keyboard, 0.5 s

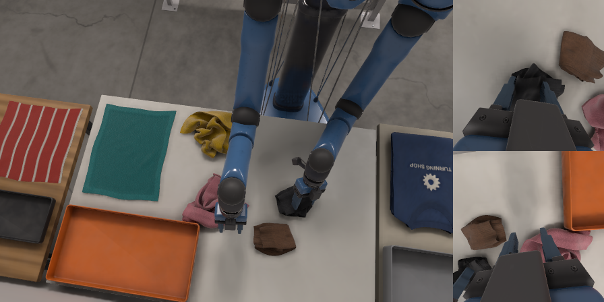R -2 1093 103, -2 94 -34, -100 0 5, 48. L 254 1172 197, -9 90 -43, -94 -22 -26, 53. Base. Camera 2039, -1 95 32, 100 1 0

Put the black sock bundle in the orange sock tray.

L> a9 s4 k3 e4 j9 x15
